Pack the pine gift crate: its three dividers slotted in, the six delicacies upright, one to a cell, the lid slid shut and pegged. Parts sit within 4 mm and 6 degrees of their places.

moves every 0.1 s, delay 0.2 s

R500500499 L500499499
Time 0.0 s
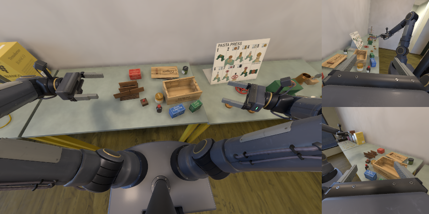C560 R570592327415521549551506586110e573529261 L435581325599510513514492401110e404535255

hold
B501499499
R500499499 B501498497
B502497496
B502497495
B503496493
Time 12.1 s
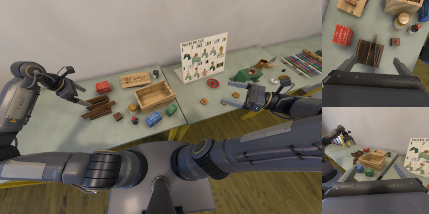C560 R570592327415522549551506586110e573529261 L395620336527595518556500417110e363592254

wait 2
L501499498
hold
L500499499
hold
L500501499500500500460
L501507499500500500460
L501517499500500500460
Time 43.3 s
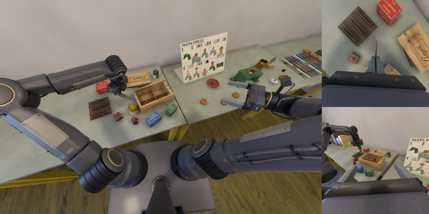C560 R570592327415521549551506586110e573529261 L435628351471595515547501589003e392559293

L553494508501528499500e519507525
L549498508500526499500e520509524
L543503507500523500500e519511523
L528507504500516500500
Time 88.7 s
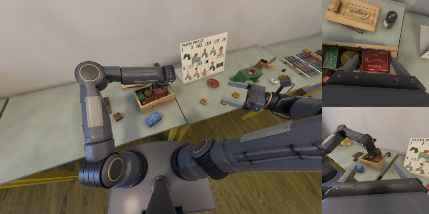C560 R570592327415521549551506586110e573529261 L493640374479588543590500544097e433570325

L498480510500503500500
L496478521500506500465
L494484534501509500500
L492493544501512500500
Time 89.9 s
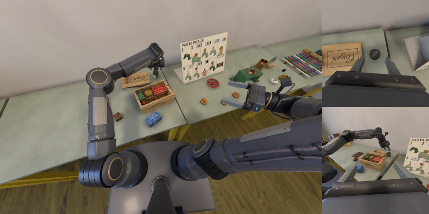C560 R570592327415521549551506586110e573529261 L486636416496587550600500507062e434582329

hold
L499502499
hold
L499499499
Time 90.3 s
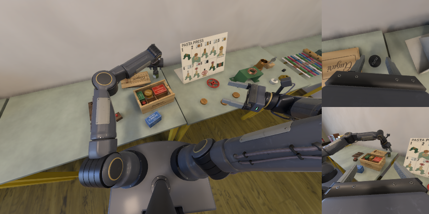C560 R570592327415521549551506586110e573529261 L486640421498586551600500503062e436587331

hold
hold
hold
L500498499
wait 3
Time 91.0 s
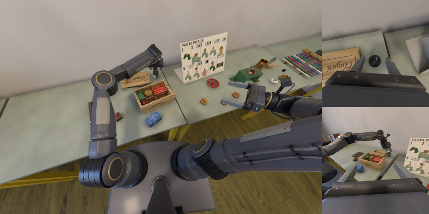C560 R570592327415521549551506586110e573529261 L486640421498586551600500503062e436587331

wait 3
L499505499
L498511498
L498514498
L498513499
L499508499
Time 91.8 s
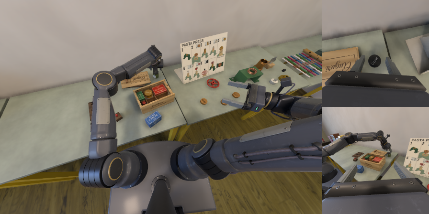C560 R570592327415521549551506586110e572529261 L486642421498586551600500503062e436588331

L500504499
L500501499
hold
L499499499500500500476
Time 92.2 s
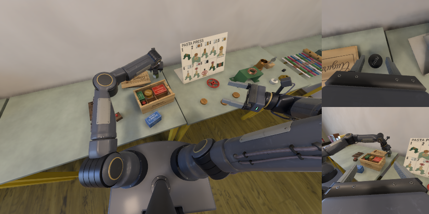C560 R570592327415521549551506586110e573529261 L486646421498586551600500503062e436590332

hold
hold
hold
hold
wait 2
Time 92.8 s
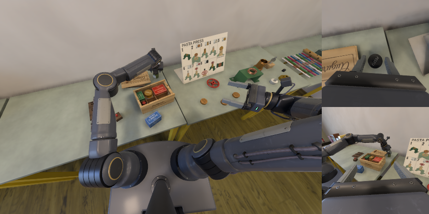C560 R570592327415521549551506586110e573529261 L486646421498586551600500503049e436590332

hold
L499499499500500500494
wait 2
L499492498
L499482498
L499467494
L499457488500498500500e496482494
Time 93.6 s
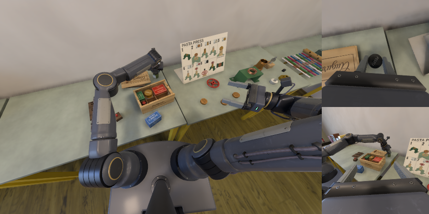C560 R570592327415521549551506586110e573529260 L486646421498586550600500503042e436589332

L498455477500496500500e491476491
L497458467500494500500
L495469457500492500500
L495478450500491499500
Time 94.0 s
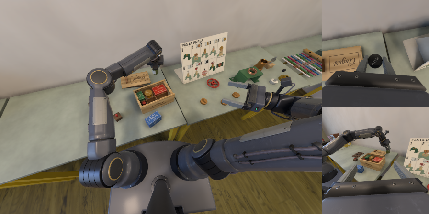C560 R570592327415521549551506586110e573529260 L486630415497586550600500506042e433581329

L495487446500491500500
L495493444499490500500
L496496444499490500500
L496496443499490500500e489482484
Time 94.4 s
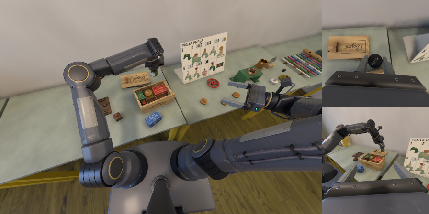C560 R570592327415521549551506586110e573529261 L484619395491586550598500518042e425568321

L495497443499490500500
L495499443500490500500
L496503445500490500500
L497507451499491500500e500490491
